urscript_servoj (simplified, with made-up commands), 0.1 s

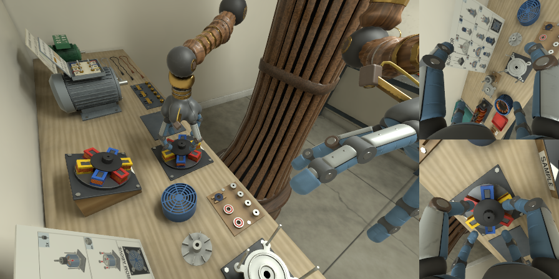R joints -13 8 -12 78 2 -85 112, 559 -35 90, 2 0 -100, 5 -100 0, 94, tips 0 -58 179, 56 -3 178, 3 56 179, -55 2 179. L joints 15 4 20 112 28 -88 26, 634 455 355, 61 -17 -78, -50 -84 -20, 195, tips 0 110 179, 110 0 179, 0 -110 179, -110 0 179. Torso joints 706. Base. Camera 877 418 590, -53 -52 -67, -75 66 8
right: servoj([-0.2239, 0.1440, -0.2180, 1.3543, 0.0276, -1.4752, 1.9573])
right: rq_move(132)
right: set_thumb([0.000, -0.058, 0.179])
right: set_index([0.056, -0.003, 0.178])
right: set_middle([0.003, 0.056, 0.179])
right: set_ring([-0.055, 0.002, 0.179])
left: servoj([0.2652, 0.0622, 0.3547, 1.9485, 0.4970, -1.5404, 0.4491])
left: rq_move(0)
left: set_thumb([0.000, 0.110, 0.179])
left: set_index([0.110, 0.000, 0.179])
left: set_middle([0.000, -0.110, 0.179])
left: set_ring([-0.110, 0.000, 0.179])
set_torso([0.706])
set_base([0.000, 0.000, 0.0000])

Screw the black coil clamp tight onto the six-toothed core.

right: servoj([-0.2047, 0.0664, -0.2205, 1.5315, 0.0082, -1.5091, 1.8146])
right: rq_move(112)
right: set_thumb([0.000, -0.064, 0.179])
right: set_index([0.065, 0.000, 0.179])
right: set_middle([0.000, 0.064, 0.179])
right: set_ring([-0.064, 0.000, 0.179])
set_base([0.000, 0.000, 0.0005])
